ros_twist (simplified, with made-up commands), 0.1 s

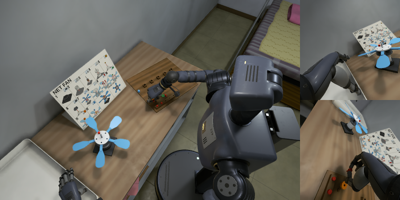R 367 -325 91, 9 -10 -99, 82 57 2, 2, tips 18 34 106, 19 57 108, 7 45 62, -10 43 56, -22 42 51. L 668 213 151, 16 -54 -82, -67 55 -50, 96, tips 15 12 123, 21 -106 124, 4 -106 125, -13 -107 122, -28 -104 102. Base. Camera 358 361 1088, 2 -57 -82, -99 -11 5

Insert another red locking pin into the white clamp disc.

right_twist: {linear: {x: 0.147, y: 0.166, z: 0.069}, angular: {x: 0.00, y: 0.02, z: -0.52}}
right_gripper: {position: 0.000}
right_thumb: {thumb_x: 0.000, thumb_y: 0.000, thumb_z: 0.000}
right_index: {index_x: 0.000, index_y: 0.000, index_z: 0.000}
right_middle: {middle_x: 0.000, middle_y: 0.000, middle_z: 0.000}
right_ring: {ring_x: 0.000, ring_y: 0.000, ring_z: 0.000}
right_little: {little_x: 0.000, little_y: 0.000, little_z: 0.000}
left_twist: {linear: {x: 0.000, y: 0.000, z: 0.000}, angular: {x: 0.00, y: 0.00, z: 0.00}}
left_gripper: {position: 0.096}
left_thumb: {thumb_x: 0.000, thumb_y: 0.000, thumb_z: 0.000}
left_index: {index_x: 0.000, index_y: 0.000, index_z: 0.000}
left_middle: {middle_x: 0.000, middle_y: 0.000, middle_z: 0.000}
left_ring: {ring_x: 0.000, ring_y: 0.000, ring_z: 0.000}
left_little: {little_x: 0.000, little_y: 0.000, little_z: 0.000}
cmd_vel: {linear: {x: 0.000, y: 0.000}, angular: {z: 0.00}}
